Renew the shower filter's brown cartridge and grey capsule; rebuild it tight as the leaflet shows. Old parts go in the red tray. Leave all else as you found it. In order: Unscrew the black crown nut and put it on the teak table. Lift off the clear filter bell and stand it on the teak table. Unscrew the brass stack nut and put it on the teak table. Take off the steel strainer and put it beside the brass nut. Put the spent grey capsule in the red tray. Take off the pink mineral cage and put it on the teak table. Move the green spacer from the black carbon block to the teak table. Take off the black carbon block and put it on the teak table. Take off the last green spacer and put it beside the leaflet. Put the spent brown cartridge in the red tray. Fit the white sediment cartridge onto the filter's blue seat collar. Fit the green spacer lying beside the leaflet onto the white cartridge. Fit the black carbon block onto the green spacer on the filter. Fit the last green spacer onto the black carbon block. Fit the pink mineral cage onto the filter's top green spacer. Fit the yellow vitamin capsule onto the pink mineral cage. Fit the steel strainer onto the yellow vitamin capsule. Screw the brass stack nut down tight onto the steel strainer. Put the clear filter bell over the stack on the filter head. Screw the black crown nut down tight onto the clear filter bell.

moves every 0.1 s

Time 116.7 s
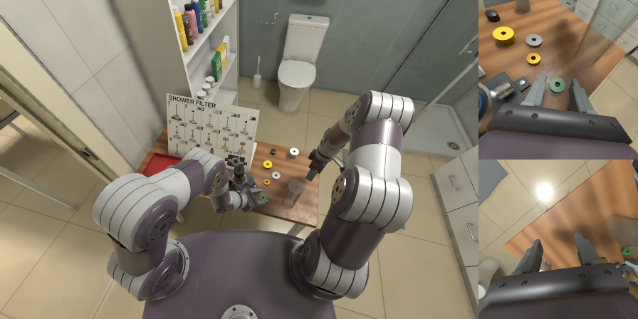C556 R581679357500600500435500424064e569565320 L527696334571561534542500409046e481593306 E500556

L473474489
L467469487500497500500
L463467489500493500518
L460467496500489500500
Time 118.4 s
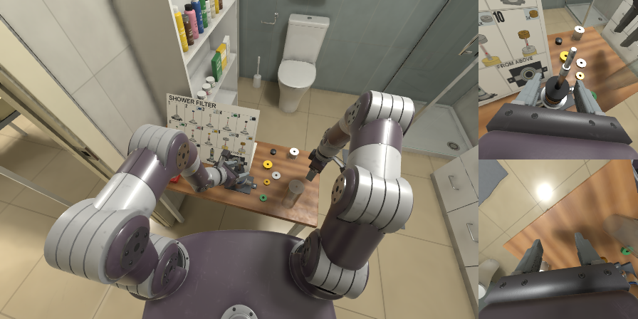C556 R582679357500600500435500424064e569565320 L504673356558561554568500427064e466571305 E500556

hold
L499499499500499500460
L499499499500499500460
L499499499500500500460
L500499499500500500490
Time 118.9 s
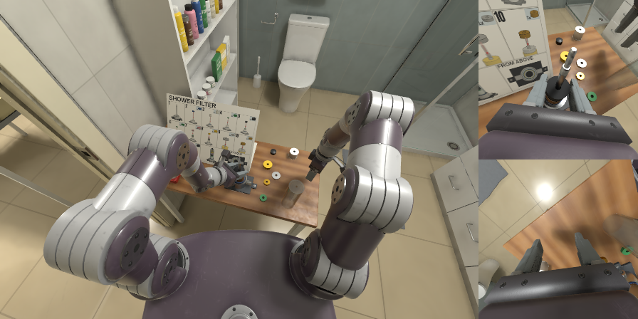C556 R582679357500600500435500424064e569565320 L504673356557562554569500427043e466571304 E500556

L499496500500500500490
L499489499500500500490
L499480499
L500473499
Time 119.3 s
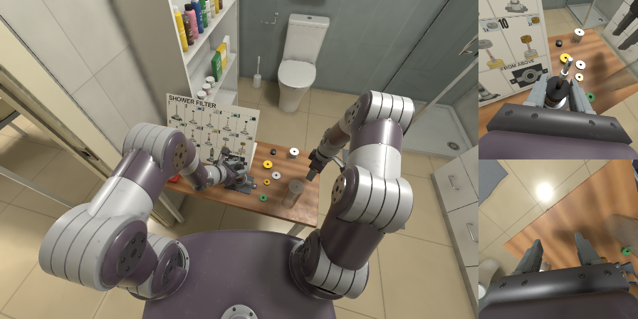C556 R582679357500600500435500424064e569565320 L504669356557562554569500427043e465567302 E500556

L500469499
L500467499
L500466499
Re500500500 L500466499e496475487
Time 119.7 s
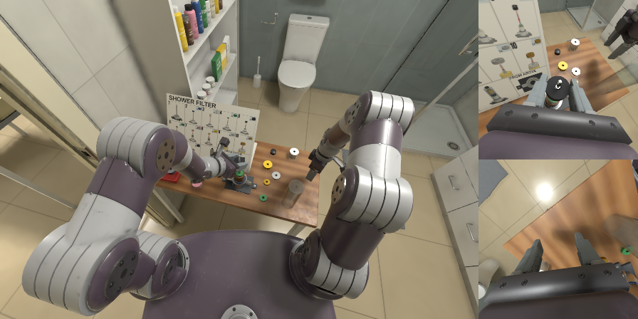C556 R582679357500600500435500424064e569565320 L504655356557562554569500427043e463557295 E500556

L499467498
L499468499
L490479499500502500500
L475498499500504500500
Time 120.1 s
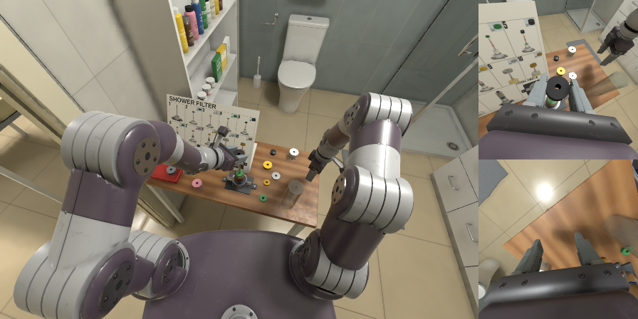C556 R582680357500600500435500424064e569566320 L502644356557562554568500427043e461549289 E500556

L465518498500504500500
L464534498500504500500
L468544498500503500500
L473548498501503500500
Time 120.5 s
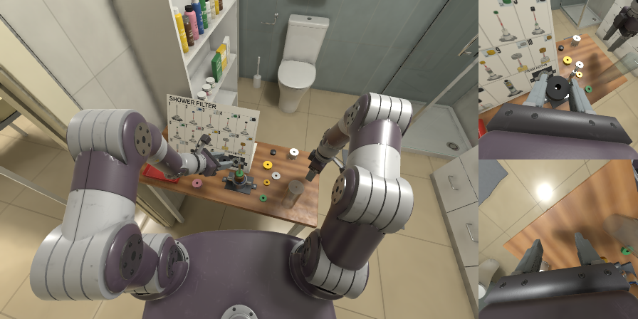C556 R582680357500600500435500424064e570566320 L489657355561562549563499422043e454557300 E500556

L476550498501502501500
L478551498500502501500
L480552498
L482553498500501501500
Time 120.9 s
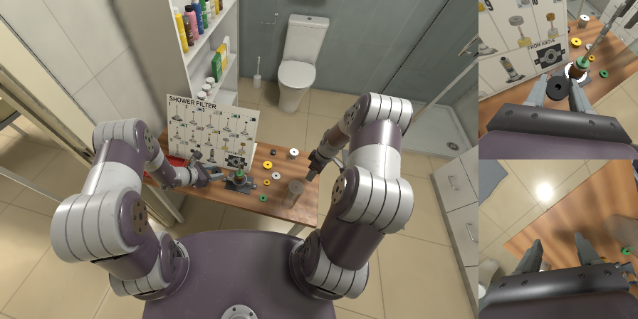C556 R582680357500600500435500424064e569566320 L480679354563561547560500420043e445575312 E500556

L487549499
L493540499
L497529498500500501500
L499518499
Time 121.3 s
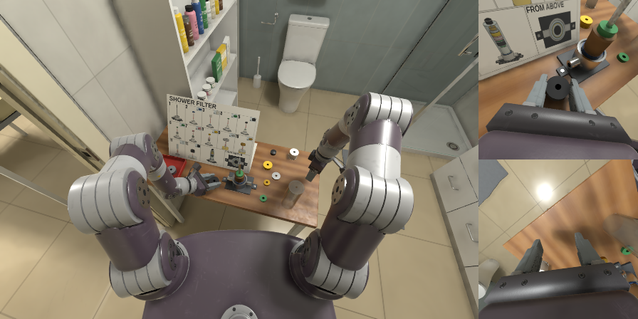C556 R582680357500600500435500424064e570566320 L476696354564561546559500419043e441592317 E500556

L500508500
L500502499
hold
hold
L500499499500500500500
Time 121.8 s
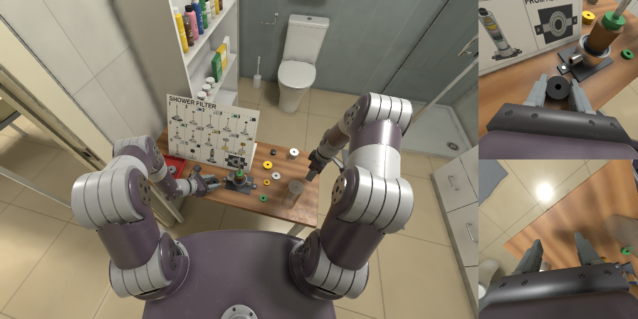C556 R582680357500600500435500424064e569566320 L476699354564561547559500419043e441594318 E500556

hold
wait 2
L500499500500500500515
hold
L499499499
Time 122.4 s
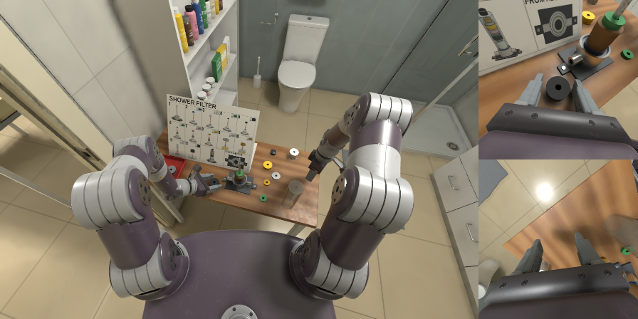C556 R582680357500600500435500424064e570566320 L476698354564561547559500419058e441594318 E500556

L496496497
L493492494
L487483488
L482473482500500500494
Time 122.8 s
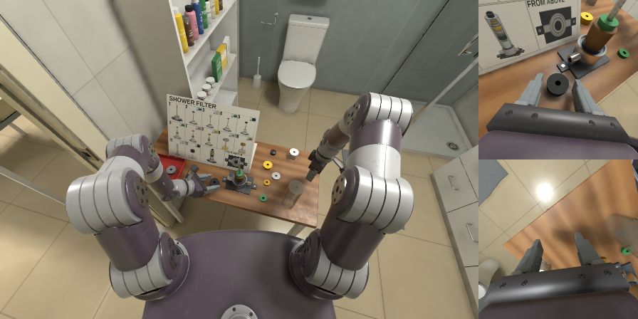C556 R582680357500600500435500424064e569566320 L473695351563561547559500419058e438590315 E500556

L496466483500498500500
L518464487500496500500
L536466491500495500500
L544469494500495499500
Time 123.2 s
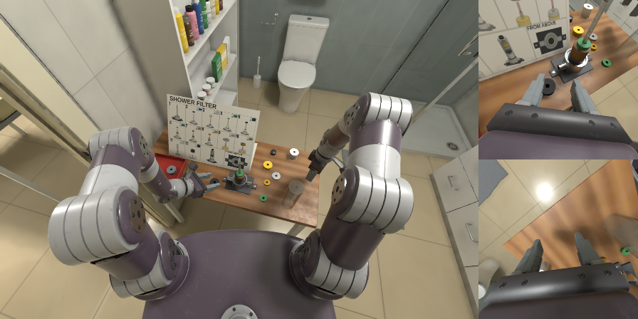C556 R582680357500600500435500424064e570566320 L478680346560562550564501423052e445575308 E500556

L547476500500495499500e542480482
Re500501500 L548484507500496499500e540490483
L542496513
L533506519
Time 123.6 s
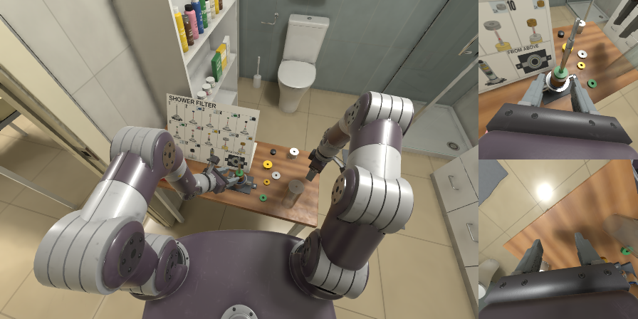C556 R582679357500600500435500424064e569565320 L497673350557562554568501427052e461570303 E500556

L522510518500500499500
L514506513
L507502506
hold
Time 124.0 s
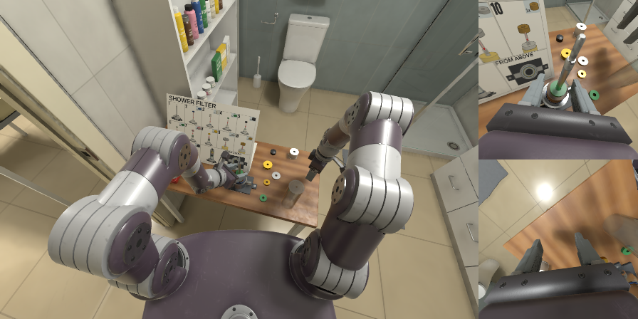C556 R582680357500600500436500424064e569565320 L504677355557562554568500427052e466574306 E500556

hold
L500499499
hold
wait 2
L499499499501500500460
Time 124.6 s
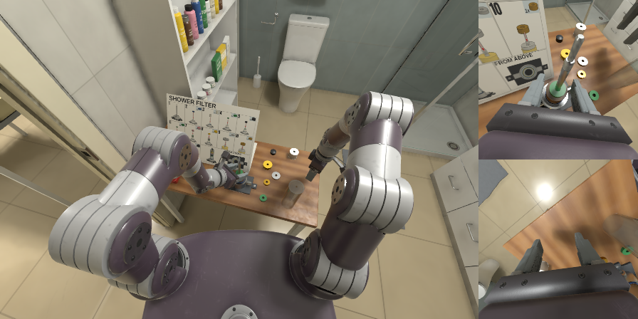C556 R582679357500600500435500424064e569565320 L504677356557562554568500427052e466574306 E500556

L499499499500500500460
L500499499500500500460
hold
hold
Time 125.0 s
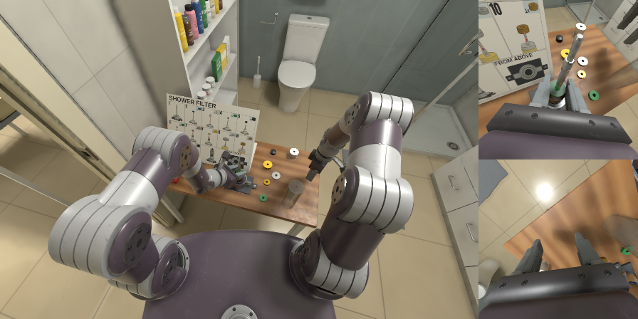C556 R582679357500600500435500424064e569565320 L504677356557562554568500427031e466574306 E500556

L499494499
L499487499
L499478499
L500471499
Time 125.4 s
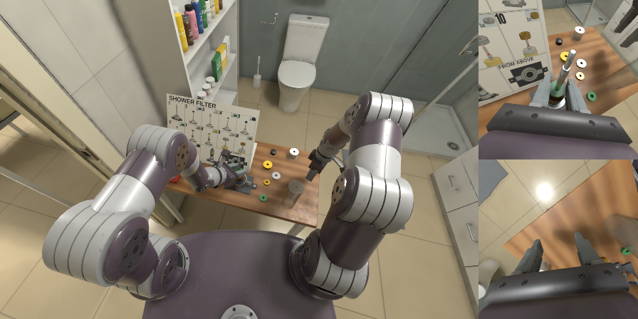C556 R582679357500600500435500424064e569565320 L504673355557562554568500427031e465569303 E500556

L500467499
L500466499
L500467499
Re500500499 L499467499e497474488
